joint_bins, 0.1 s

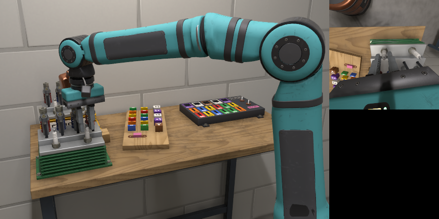R joints -36 3 96 0 81 32, 570 371 139, -1 0 -100, -7 100 0, 20. Base. Camera -335 613 531, 82 -46 -35, -49 -87 0

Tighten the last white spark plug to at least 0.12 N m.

128 128 128 128 128 86 47 128 128 128
